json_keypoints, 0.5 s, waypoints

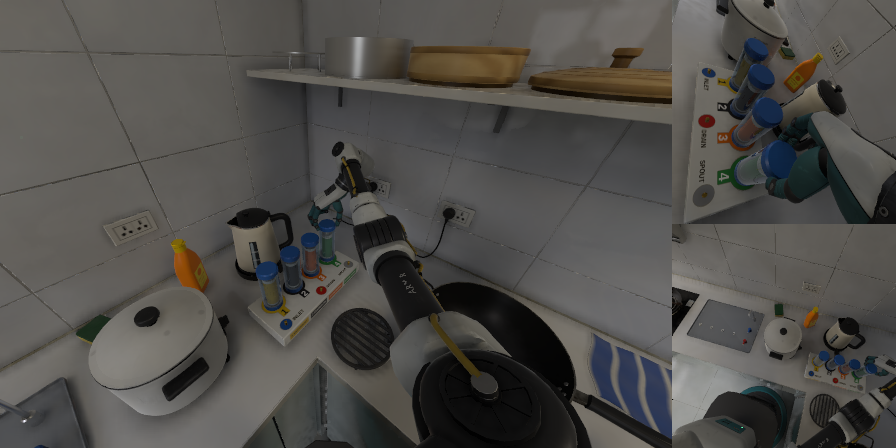R 538 -508 1006, 0 -1 -100, 49 87 -1, 51, tips 16 14 124, 24 79 125, 6 80 125, -10 40 64, -21 39 58. Base. Head -45 34. Camera 73 -69 1465, 56 -59 -58, -71 -71 2
{"arm": {"points": [537.7, -507.3, 1125.5, 520.9, -539.2, 1005.8, 555.5, -477.5, 1005.4], "thumb": [15.9, 13.8, 124.4], "index": [23.7, 79.3, 125.2], "middle": [6.1, 79.8, 125.1], "ring": [-9.8, 40.4, 64.2], "little": [-21.3, 39.2, 58.1]}, "base": [0.0, 0.0, 0.000], "head": [-0.787, 0.591]}

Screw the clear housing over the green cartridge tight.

{"arm": {"points": [537.3, -506.3, 1125.7, 514.9, -523.7, 1005.9, 560.2, -492.5, 1005.5], "thumb": [15.9, 35.2, 121.4], "index": [22.7, 68.2, 124.2], "middle": [6.1, 68.7, 123.2], "ring": [-9.7, 40.3, 58.6], "little": [-20.1, 39.2, 54.5]}, "head": [-0.786, 0.592]}
